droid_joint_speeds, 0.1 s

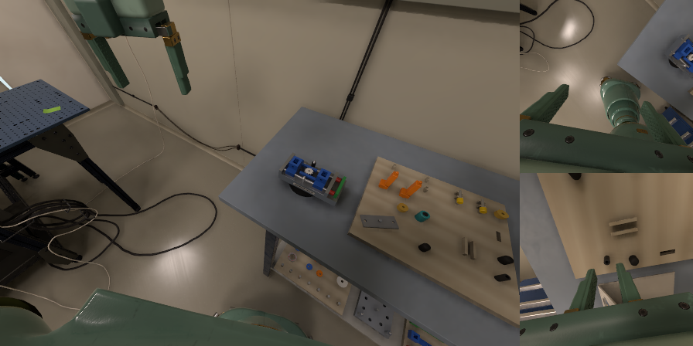R joints 86 98 -88 112 115 -94 -26, 347 -511 99, 0 0 -100, 93 -36 0, 31. L joints 145 50 -112 104 162 -120 92, 443 259 358, 0 0 -100, 0 -100 0, 110. Torso joints 285. Base. Camera 161 14 514, 61 12 -78, 19 -98 0

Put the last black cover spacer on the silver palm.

[-0.10, -0.03, -0.11, -0.05, -0.17, 0.26, -0.11, 0.72, 0.01, 0.00, 0.00, 0.01, 0.00, 0.00, 0.01, 0.00, 0.000, 0.000, 0.000, 0.00]
